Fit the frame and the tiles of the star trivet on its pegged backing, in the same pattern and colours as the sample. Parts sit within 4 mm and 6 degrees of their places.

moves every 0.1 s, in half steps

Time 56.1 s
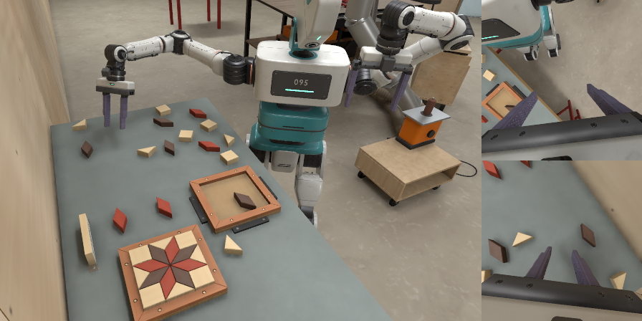C538 R383683527492592462403501522052e438628608 L602627483500600500600500492128e665580519

R387500571504518500500e486502482
R387500571504518500500e477500469
R387502571504518500500e470496458
R392502567504518500500e468500449
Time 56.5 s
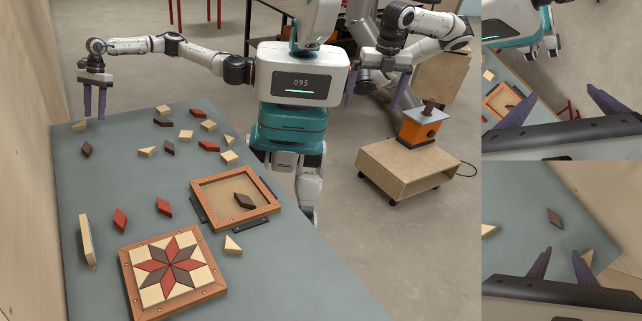C538 R358683543489593466406502535052e433628601 L602627483500600500600500492128e665580519

R402504559505518503500e465500443
R422518546503514502500
R446528530503508502500
R470530514503504502500
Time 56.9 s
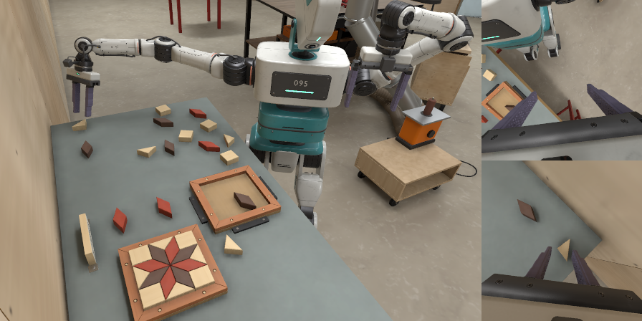C538 R343687553486594469410501543052e426630589 L602627483500600500600500492128e664580519

R489524503
R497512498
hold
hold
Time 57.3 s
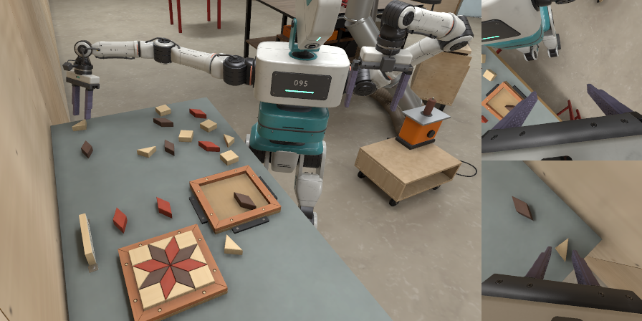C538 R342690553485594469410500543052e426631588 L602627483500600500600500492128e664580519

hold
R499512494
R499524490
R498528487
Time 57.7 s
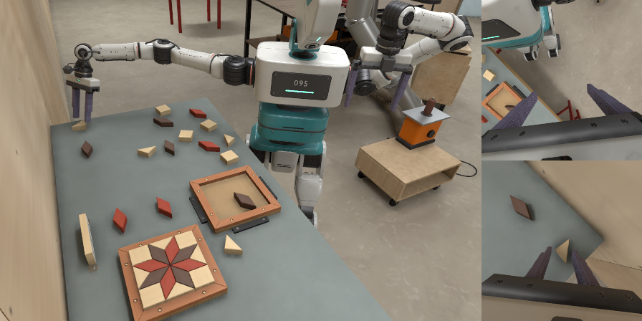C538 R342693551485594469410500543052e426631588 L602627483500600500600500492128e664580519

R497528489
R495522492
R498514496
R498506499
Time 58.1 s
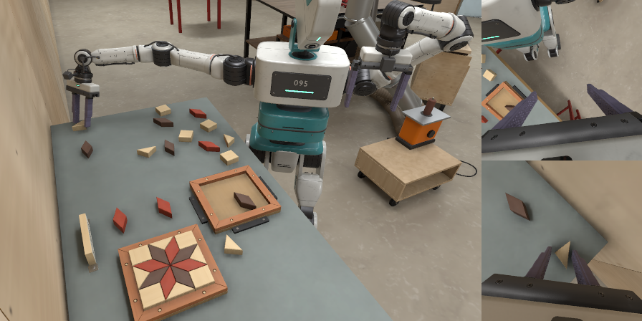C538 R342697550485594469410500543052e425633586 L602627483500600500600500492128e664580519

hold
R500500500
R500500500500500500473
hold
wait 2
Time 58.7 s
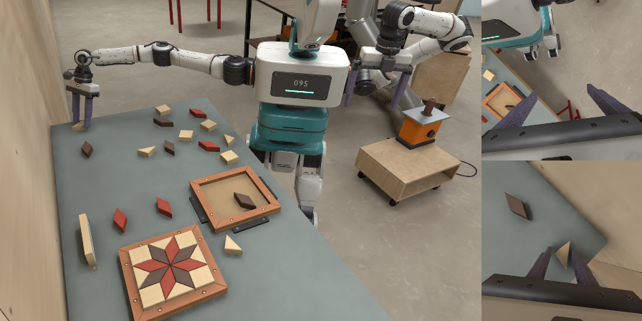C538 R342697550485594469410500543040e425633586 L602627483500600500600500492128e664580519

hold
hold
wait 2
R503484499
R508466495
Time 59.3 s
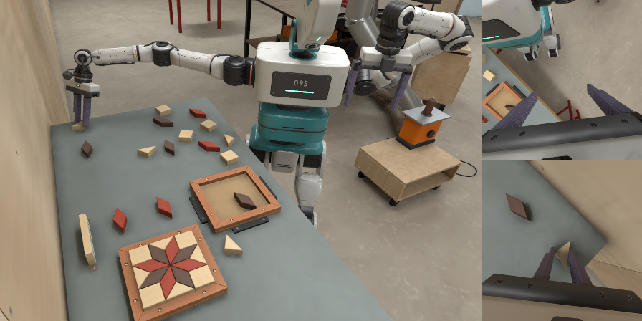C538 R342696550485594469410500543035e425632587 L602627483500600500600500492128e664580519

R525446483500496500500
R544434466500492500500e516484536
R569448449500486500500
R591474434498482499500
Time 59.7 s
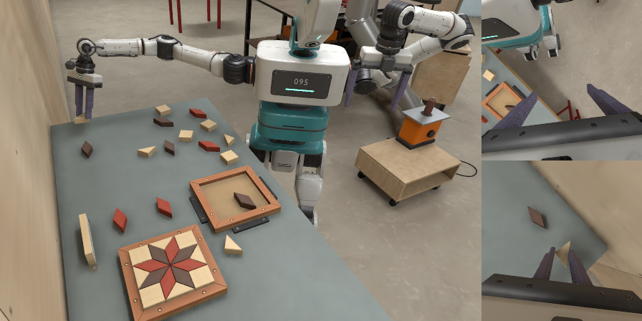C538 R351684542486594469407499538035e429629594 L602627483500600500600500492128e665579519

R604492423498480499500
R609498419499480497500
R612502419499480497500e511498516
R612502419499478497500e506502509
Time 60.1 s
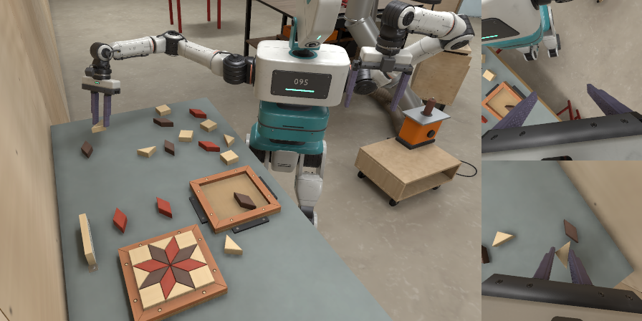C538 R375683525491594468403499524035e433627601 L602627483500600500600500492128e665580519

R612500419499478497500e498502496
R613500417499478497500e491502488
R613502417499478497500e487500480
R610502418499480497500e482502472
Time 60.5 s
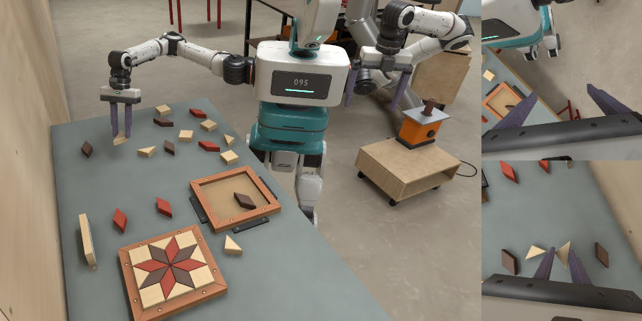C538 R400683508496594467400499508035e431627599 L602627483500600500600500492128e665580519

R609500419499480497500e476506459
R609500419498478499500e473504445
R611500421498478499500e471510437
R611500421499480497500
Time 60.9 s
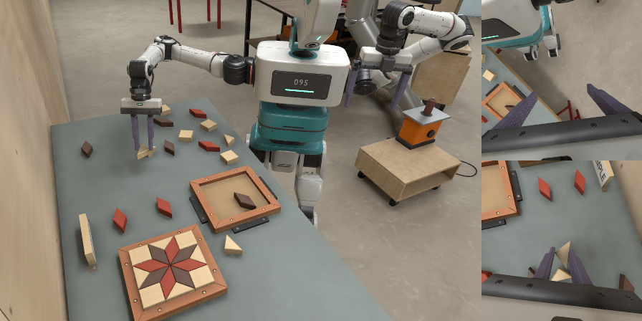C538 R424683490502594466400499492035e426629587 L602627483500600500600500492128e665580519

R609498419498480499500
R611500421498480499500
R611500421498480499500
R608500421500480500500
